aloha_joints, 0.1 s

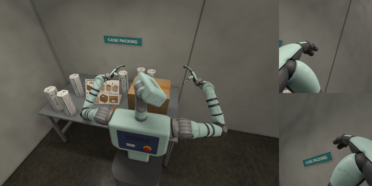R joints 28 64 8 111 133 -40 35, 463 -239 620, 8 99 -15, 86 0 50, 81, tips 12 -31 89, 18 110 90, 3 110 91. L joints 24 53 12 113 125 -48 38, 459 234 578, 9 -98 -16, -86 1 -50, 81, tips 13 31 89, 18 -110 90, 3 -111 91. Torso joints 319. Base. Camera -449 -88 1157, 75 15 -64, 20 -98 0
[0.424, 0.923, 0.210, 1.974, 2.186, -0.843, 0.667, 1.00, 0.013, 0.031, 0.089, 0.018, -0.110, 0.090, 0.003, -0.111, 0.091, 0.493, 1.114, 0.131, 1.930, 2.329, -0.706, 0.611, 1.00, 0.012, -0.031, 0.089, 0.018, 0.110, 0.090, 0.003, 0.110, 0.091, 0.319, 0.000, 0.000, 0.000]

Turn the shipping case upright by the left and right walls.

[0.421, 0.906, 0.210, 1.969, 2.187, -0.849, 0.645, 1.00, 0.013, 0.031, 0.088, 0.018, -0.110, 0.090, 0.003, -0.111, 0.091, 0.484, 1.103, 0.129, 1.933, 2.325, -0.706, 0.602, 1.00, 0.012, -0.031, 0.089, 0.018, 0.110, 0.090, 0.003, 0.111, 0.091, 0.319, 0.000, 0.000, 0.000]
